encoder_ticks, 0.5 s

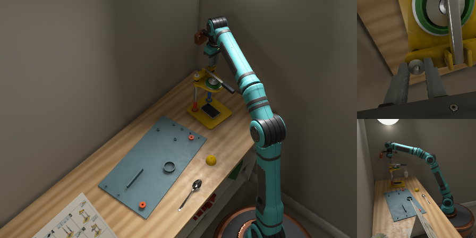R joints 9 19 59 0 102 -21, 817 -121 302, 0 0 -100, -21 98 0, 23. Base. Camera -181 640 1347, 56 -31 -77, -49 -87 0
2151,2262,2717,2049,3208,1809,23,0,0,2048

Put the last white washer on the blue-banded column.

2152,2259,2732,2049,3195,1809,10,0,0,2048
